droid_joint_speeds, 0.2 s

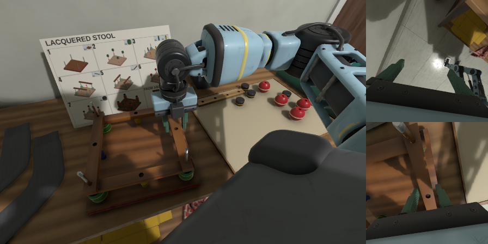R joints 122 53 -93 115 -89 88 86, 468 -244 90, 0 0 -100, -42 -91 0, 42. L joints -17 72 69 118 89 -114 12, 303 548 156, 0 0 -100, 0 -100 0, 110. Torso joints 368. Base. Head -39 47. Camera 190 -50 469, 53 -43 -73, -63 -78 0

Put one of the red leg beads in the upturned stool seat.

[0.09, 0.02, 0.07, 0.00, 0.11, 0.11, -0.02, 0.61, 0.00, 0.00, 0.00, 0.00, 0.00, 0.00, 0.00, 0.00, 0.000, 0.000, 0.000, 0.00, 0.00, 0.00]
